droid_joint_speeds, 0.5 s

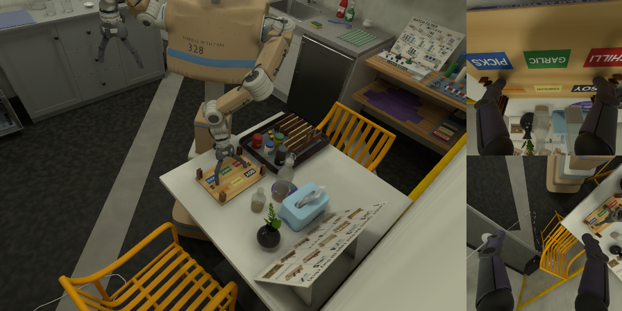R joints 157 28 -132 107 -73 52 65, 336 -281 1406, 0 0 -100, 0 100 0, 126, tips 0 -74 146, 0 74 147. L joints 75 -7 -126 70 -69 -24 135, 410 161 971, 31 31 -90, -76 65 -4, 126, tips 0 87 138, 0 -74 145. Torso joints 747. Base. Camera 1228 248 1947, -69 -7 -72, -17 98 6

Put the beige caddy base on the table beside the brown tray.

[0.01, 0.01, 0.00, 0.01, 0.00, 0.00, 0.00, 0.00, 0.000, 0.000, 0.000, 0.000, 0.000, 0.000, 0.04, 0.01, 0.03, 0.07, -0.05, 0.00, 0.04, 0.00, 0.000, 0.026, -0.010, 0.000, -0.056, -0.020, 0.000, 0.000, 0.000, 0.000]
